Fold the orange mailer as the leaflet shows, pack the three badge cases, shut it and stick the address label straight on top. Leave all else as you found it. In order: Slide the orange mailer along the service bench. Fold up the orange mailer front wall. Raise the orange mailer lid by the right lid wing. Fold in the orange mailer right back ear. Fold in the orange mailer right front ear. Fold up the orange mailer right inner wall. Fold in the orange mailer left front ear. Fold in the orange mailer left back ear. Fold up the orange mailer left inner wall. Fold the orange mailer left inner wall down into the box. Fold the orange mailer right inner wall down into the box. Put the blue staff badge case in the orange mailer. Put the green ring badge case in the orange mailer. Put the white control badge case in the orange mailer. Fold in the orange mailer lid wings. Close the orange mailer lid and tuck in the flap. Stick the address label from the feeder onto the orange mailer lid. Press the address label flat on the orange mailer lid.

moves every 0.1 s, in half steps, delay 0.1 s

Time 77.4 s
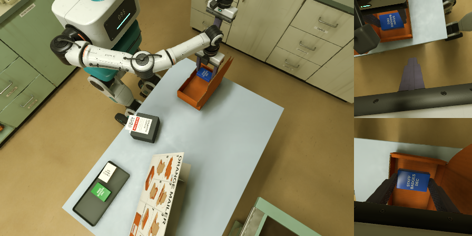C569 R536722396500600500581500441079e468656364 L544696432488598484419500559000e521635510

R504552498
R503536499
R501534498500500500511
R501522498
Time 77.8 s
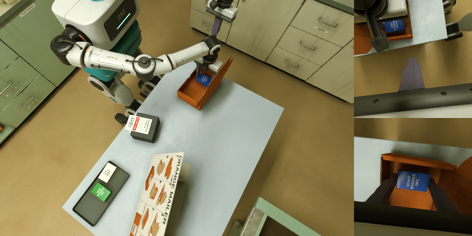C569 R537733395500600500581500441079e468662366 L544696432488598484419500559000e521635510

R501508498
hold
hold
hold
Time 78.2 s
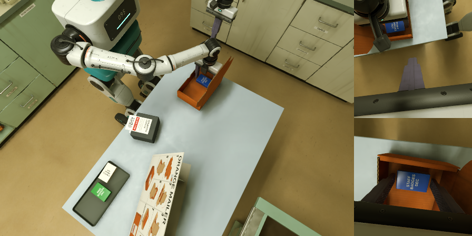C569 R537735395499600500581500441090e468664367 L544696431488598484419500559000e521635510

R500498500
R500478500
R497450501
R496426502
R495416504500500500508
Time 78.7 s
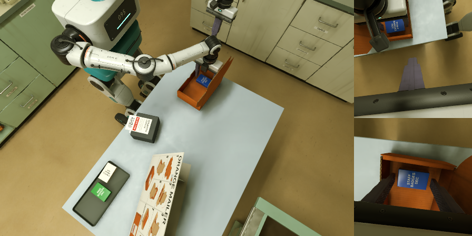C569 R537730395500600500581500441090e468661365 L544696431488598484419500559000e521635510

R473434490
R441462467
R419480448
R411488431
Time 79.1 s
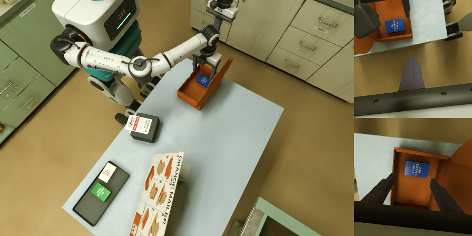C569 R530716393500600500581499441090e465655355 L544696432488598484419500559000e521635510

R408492413
R408496399501498503500
R410498393
R412498392501498503500
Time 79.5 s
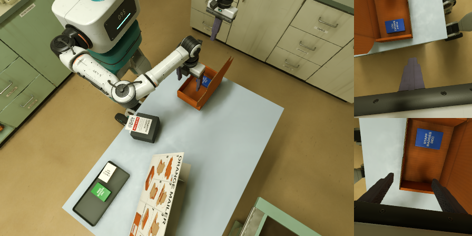C569 R511714375501600500581499442098e451656330 L544696431488598484419500559000e521635510

R414498393
R414500393
R413500390501498503500
R413500390
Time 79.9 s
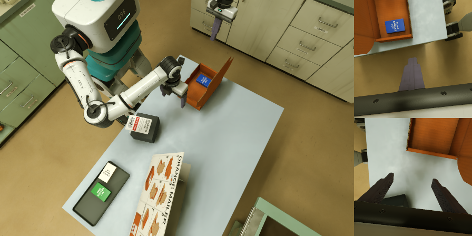C569 R492713352501600500582499442098e429657312 L544696431488598484419500559000e521635510

R415500391
R417500392499498502500
R417500392
R417502392
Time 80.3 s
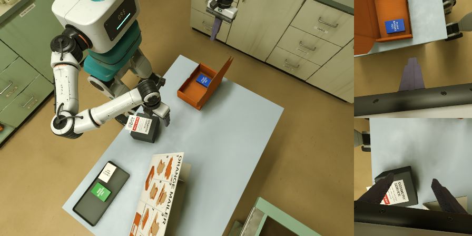C569 R474713328501600500583500444098e403657304 L544696431488598484419500559000e521635510

R417506392
R418508394499498502500
R416512394
R416516394
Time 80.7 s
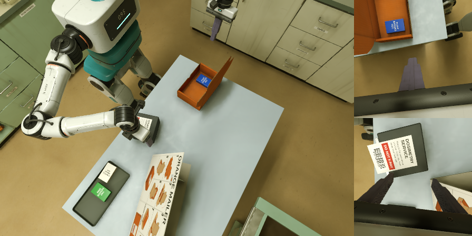C569 R453714302501600501583500445098e376655305 L544696431488598484419500559000e521635510

R417518395
R418518394499498502500
R418518394
R418522394497498501500
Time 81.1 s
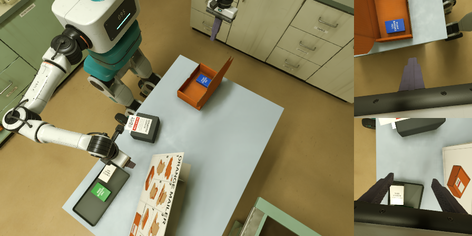C569 R437718282500600501584500445098e366654307 L544696432488598484419500559000e521635510

R418524394
R419528396
R424530399
R451520436
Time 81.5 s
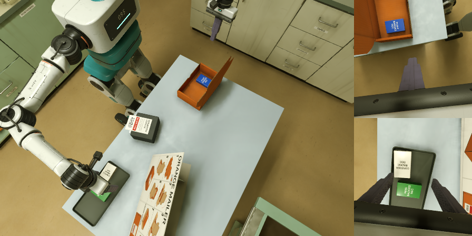C569 R419723259500600501584500446098e363654309 L544696432488598484419500559000e521635510

R483506478
hold
R504500500
R503504499
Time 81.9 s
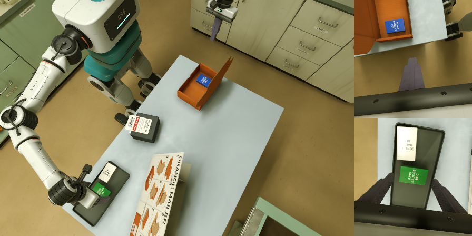C569 R412725251500600500584500446098e364654308 L544696432488598484419500559000e521635510

R504516500
R503532502
R503542502
R502540501500500500475
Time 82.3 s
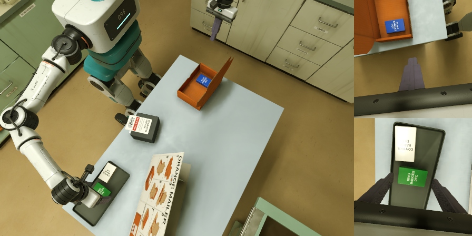C569 R413729251500600500584500446098e364655308 L544696432488598484419500559000e521635510

R502524501
R500508500
hold
hold
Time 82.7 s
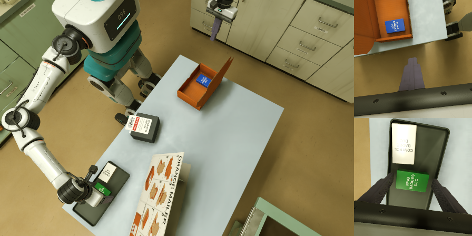C569 R413735251500600500584500446090e365656308 L544696431488598484419500559000e521635510

hold
R500498500
R500478500500500500492
R502456504
R527450536
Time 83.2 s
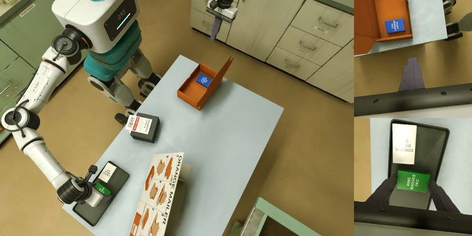C569 R413733251500600500584500446079e365656308 L544696431488598484419500559000e521635510

R558452573
R574454592 L500500500
R574458597
R573462598503502499500
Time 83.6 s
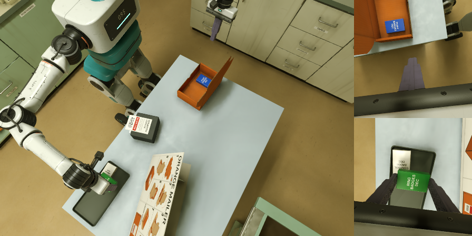C569 R423722264500600499584500446079e363654309 L544696432488598484419500559000e521635510

R574466599e525498490
R576470601e536496488 Le498494499
R575476602
R575478602501502498500
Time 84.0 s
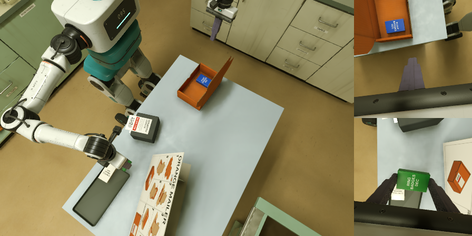C569 R439715285500600499584500445079e368653307 L544696431488598484419499559000e521635510

R575482602
R576486601
R578490602502502501500
R580494601
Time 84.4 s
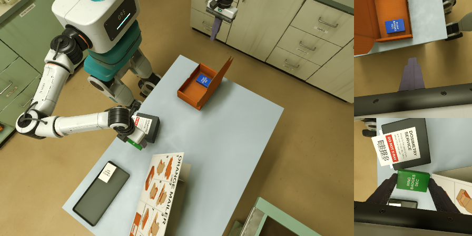C569 R456711307500600499583500444079e382654304 L544696431488598484419500559000e521635510

R581496599
R581500597501502498500
R582502595
R584504596
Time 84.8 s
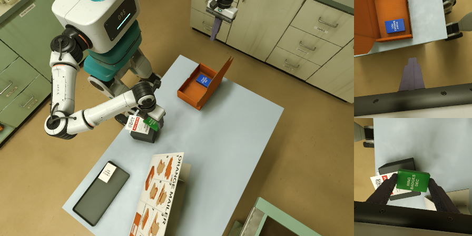C569 R474710329499600499582500443079e405656304 L544696431488598484419500559000e521635510

R582504598
R582504598501502498500
R584504596e601496557
R584504596e597494567
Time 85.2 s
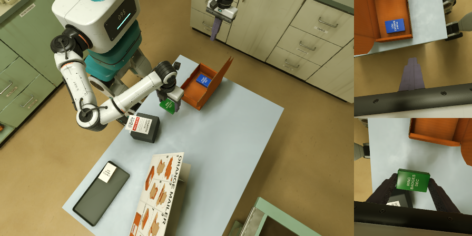C569 R492711350499600500582501442079e429657312 L544696431488598484419500559000e521635510

R584506596e591494572
R585510594499502497500
R588510589
R592518582
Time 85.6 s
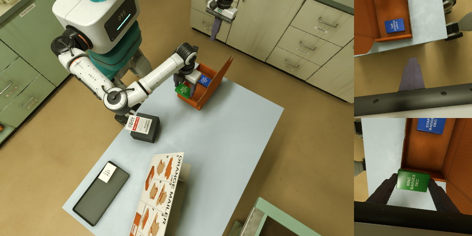C569 R510712371499600500581501441079e450656329 L544696432488598484419499559000e521636510

R591530572
R562524544
R523510512
hold
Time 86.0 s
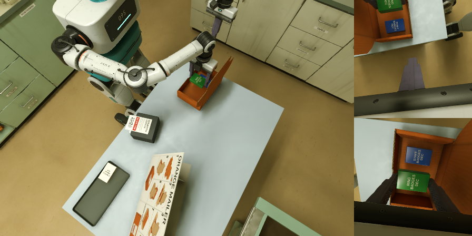C569 R528717386499600499581501441079e463656349 L545696432488598484419500559000e521635510

R500500496
hold
R500504500
R501538498
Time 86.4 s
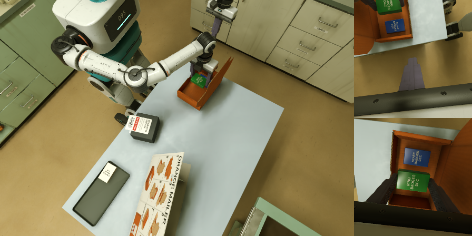C569 R528717386500600500581500441079e463656349 L544696431488598484419500559000e521635510

R502576497
R504574498
R504548498
R502534497
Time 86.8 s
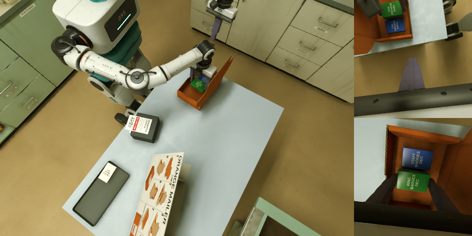C569 R529729385500600500581500441079e463662349 L544696431488598484419500559000e521635510

R501532498500500500511
R500520500
hold
hold
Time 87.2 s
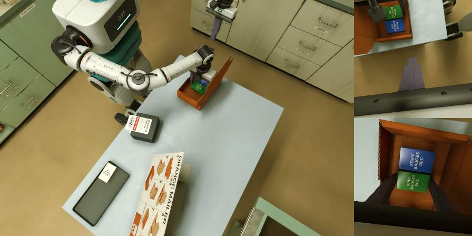C569 R529735385500600500581500441089e463665350 L544696431488598484419500559000e521635510

R500498500
R500474500
R499444502
R496422502
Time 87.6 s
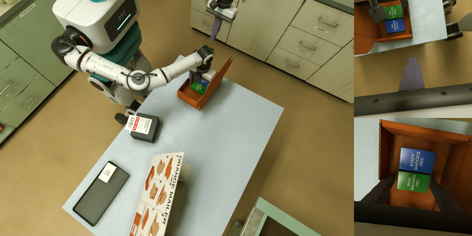C569 R529734385500600499581500441090e463664350 L544696431488598484419500559000e521635510

R490418501500500500508
R455438478500506500500
R413466454502514501500
R393484430502524501500
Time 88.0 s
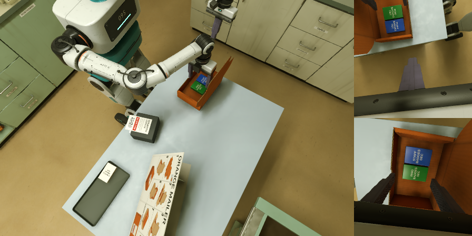C569 R525718384500600499580499440098e461657344 L544696432488598484419500559000e521635510

R392490420501534503500
R398494411501540503500
R401496406501540503500
R403496403501540503500
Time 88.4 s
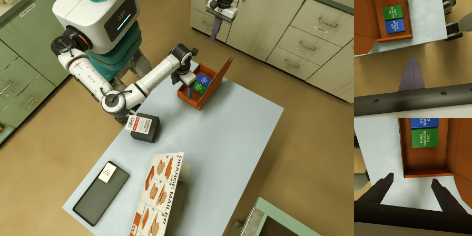C569 R499715365501600500561499421098e437658317 L544696432488598484419500559000e521635510

R406498402501540503500
R406498402501540503500
R404498401499540502500
R405498399499540502500
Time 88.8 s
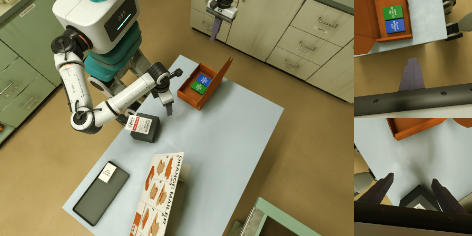C569 R482714346501600500539500408098e418658307 L544696431488598484419500559000e521635510

R407498400501540503500
R409498401501538503500
R409498401499538502500
R412500399499540502500
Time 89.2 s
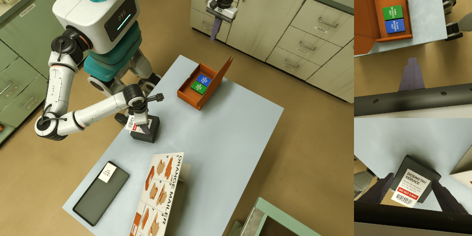C569 R461713325500600500510500400098e390657303 L544696431488598484419500559000e521635510

R415504396499540502500
R417512395499538502500
R419520396499538502500
R421530397499540502500
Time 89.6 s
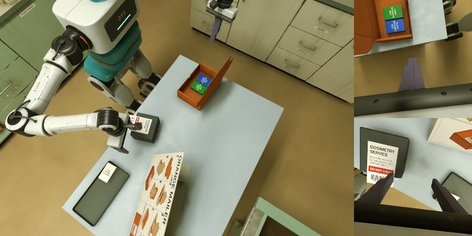C569 R442714302500600500480500402098e367655307 L544696431488598484419500559000e521635510

R421536397497538501500
R421542400498526499500
R424542404500514500500
R446530435
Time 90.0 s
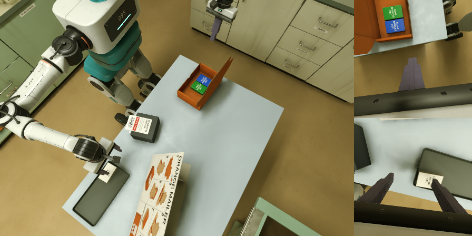C569 R425722280500600500455501410098e356653312 L544696431488598484419500559000e521635510

R480512475497500501500
hold
hold
hold
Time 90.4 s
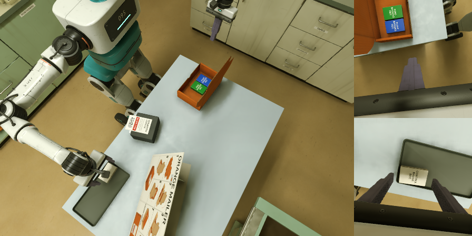C569 R418726272500600500453500412098e355652313 L544696432488598484419500559000e521635510

hold
R500516500
R500534500
R500542500500502500500
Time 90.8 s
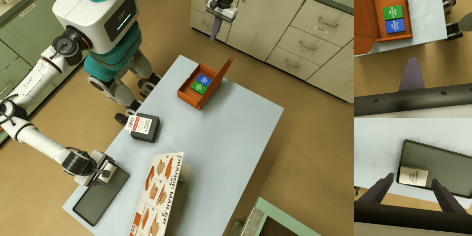C569 R418727272500600500453500411098e355652313 L544696431488598484419500559000e521635510

R500536500500502500475
R500522500
hold
hold
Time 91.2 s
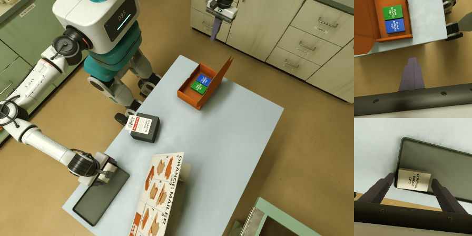C569 R418734272500600500453500412098e356653312 L544696431488598484419500559000e521635510

hold
hold
R500496500
R500476500500500500492
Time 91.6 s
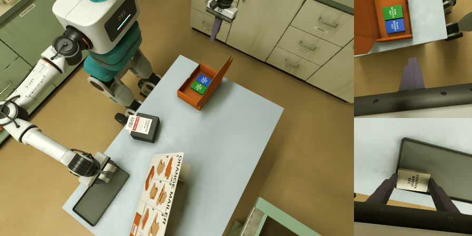C569 R418734272500600500453500412079e356653312 L544696431488598484419500559000e521635510

R506454506
R531446537500492500500
R561446568500484500500
R573444582500474500500
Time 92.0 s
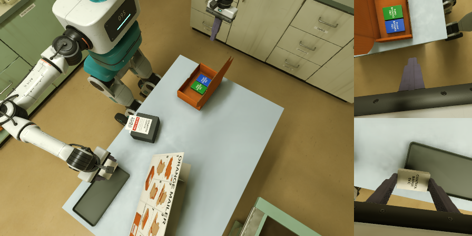C569 R422725277500600499456499410079e355652312 L544696431488598484419500559000e521635510

R576446586502464501500
R578452585502460501500
R580458587503460499500e566506475 Le499500502
R582464588503462499500e574502476
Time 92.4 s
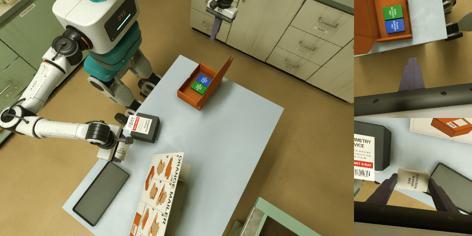C569 R439714296500600499482499402079e364655308 L544696431488598484419500559000e521635510

R584470587500462500500e585502478
R586484588500460500500
R589490587503460499500
R589496587503462499500
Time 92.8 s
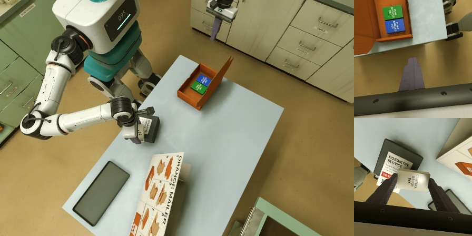C569 R458708315500600499511499401079e382655304 L544696431488598484419500559000e521635510

R588498589501462498500
R585502590500460500500
R584502591500460500500e611496523
R584504591501462498500
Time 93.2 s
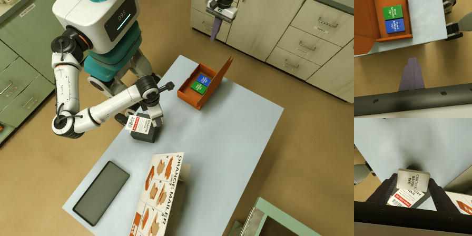C569 R477708334499600500540500408079e407657304 L544696431488598484419500559000e521635510

R584504591501462498500
R584508591501460498500
R586510593501460498500
R589514587499462497500
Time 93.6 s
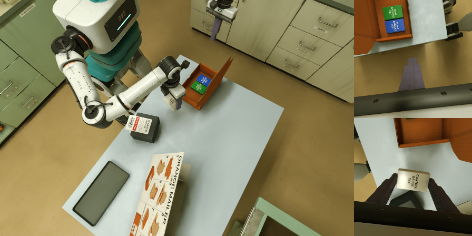C569 R495710354499600500565501424079e431656313 L544696431488598484419500559000e521635510

R592518582499464497500
R595528575501476498500
R590534564501488498500
R556524538
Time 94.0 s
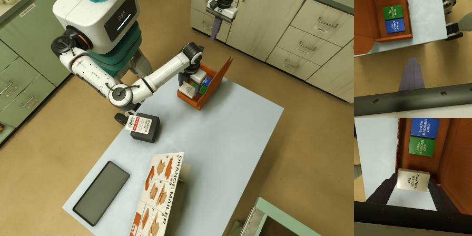C569 R516715372498600500580501441079e451657330 L544696431488598484419500559000e521635510

R520508510
hold
hold
hold
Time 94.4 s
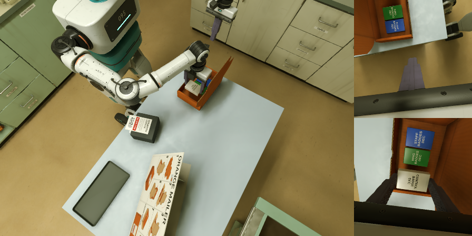C569 R520717374500600500581500441079e456658337 L544696431488598484419500559000e521635510

hold
R502542497
R505580496
R504576498
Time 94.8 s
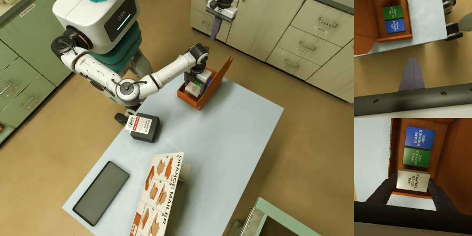C569 R520723374499600500581501441079e456659337 L544696432488598484419500559000e521635510

R503546499
R501534498
R501530498500500500511
R501520498
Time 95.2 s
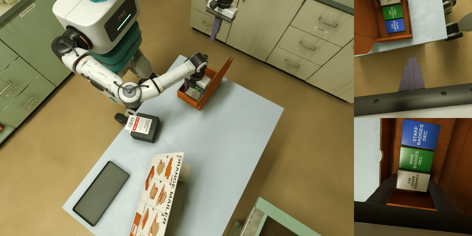C569 R521734374499600500581500441079e455665337 L544696431488598484419500559000e521635510

hold
hold
R500494500
R499468502
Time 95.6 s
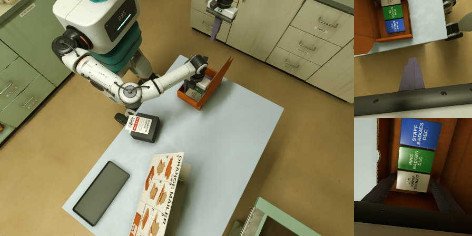C569 R521735374499600500581501441090e455667338 L544696431488598484419500559000e521635510

R498442503 L505498496500500500540
R496424502 L531486470496500502540
R495412504501500498460 L561474442493500503540
R484400514508500495460 L572468427492500505540
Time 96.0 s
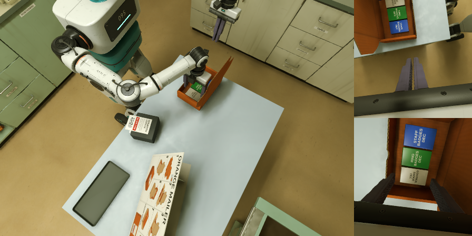C569 R521722374500600500581500441090e456661337 L549693427487597482419500559017e522635507

R476394523514500490460 L571466426491500504529
R482400517517500487500 L560470432492500502500
R493412507518500490460 L551478438494500501500
R500414500518500490460 L543484444494500501500
